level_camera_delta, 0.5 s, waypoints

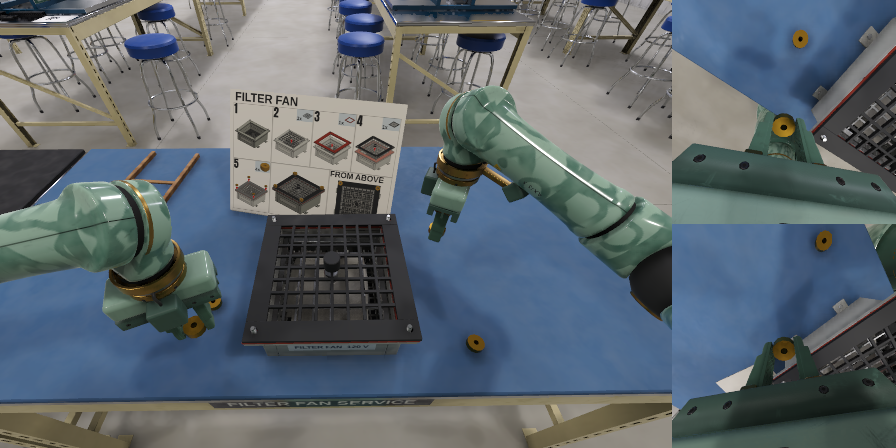R 187 396 370, 0 100 -1, -45 0 -89, 27. L -203 404 190, 0 100 0, 92 0 40, 29. Base. Head 0 46. Camera 551, 0 72 69, 100 0 0

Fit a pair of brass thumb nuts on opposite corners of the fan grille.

R422463565501487500490 L575457501500489500490 B500500500
